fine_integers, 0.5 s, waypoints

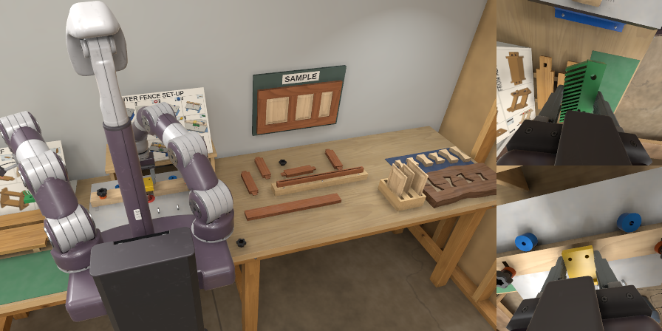R 510 4 225, 0 1 -100, -2 -100 -1, 53. L 492 382 262, 0 1 -100, -100 1 0, 57. Base. Camera -715 -66 1173, 77 -23 -60, -28 -96 1
51031,391,22545,-31340,276,27,5291,49242,38170,26217,-22042,22234,110,5709,0,0,0

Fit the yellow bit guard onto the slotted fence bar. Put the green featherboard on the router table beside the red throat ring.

50971,399,20874,-31354,279,55,4309,49246,38175,26236,-22047,22234,111,4712,4,12,0
